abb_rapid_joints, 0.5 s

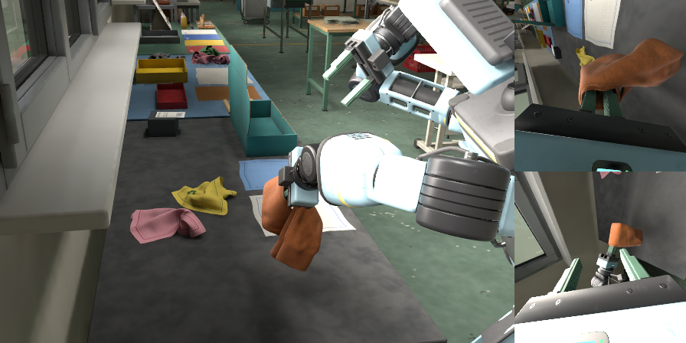R joints 123 36 -45 125 78 -100 144, 456 -110 430, 67 37 -64, -57 -30 -77, 70. L joints 140 34 -113 105 -74 24 75, 558 2 234, 32 -72 -62, -3 65 -76, 14. Torso joints 396. Base. Camera 553 1015 710, 6 -92 -40, -100 -7 2
T_ROB_R: MoveAbsJ [123.4,36.2,-45.3,124.8,78.0,-100.3,144.4], vmax, fine, tool0;
T_ROB_R: g_MoveTo 70.3;
T_ROB_L: MoveAbsJ [140.3,33.5,-113.0,104.8,-73.5,24.1,75.5], vmax, fine, tool0;
T_ROB_L: g_MoveTo 13.9;
Set_torso [396.1];
Set_base [0.0,0.0,0.0];

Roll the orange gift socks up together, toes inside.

T_ROB_L: MoveAbsJ [142.6,32.8,-117.5,105.5,-72.0,20.1,95.9], vmax, fine, tool0;
Set_base [0.1,-0.1,0.0];
